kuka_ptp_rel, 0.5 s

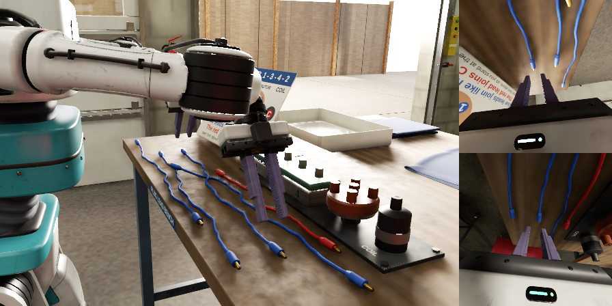R joints 84 32 -94 100 -111 115 -27, 456 -266 75, 3 -57 -82, 100 6 0, 28. L joints 81 51 -91 109 -116 115 -31, 421 374 74, -3 58 -82, -100 -5 0, 28. Torso joints 377. Base. Camera 190 -866 380, 28 92 -28, 96 -30 0

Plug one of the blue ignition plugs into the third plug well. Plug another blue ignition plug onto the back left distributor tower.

R: PTP_REL {A1 2.38, A2 -1.06, A3 -8.95, A4 -0.31, A5 -0.12, A6 -8.13, A7 -0.31}
L: PTP_REL {A1 2.07, A2 -1.70, A3 -8.24, A4 -3.14, A5 1.01, A6 -6.22, A7 3.61}
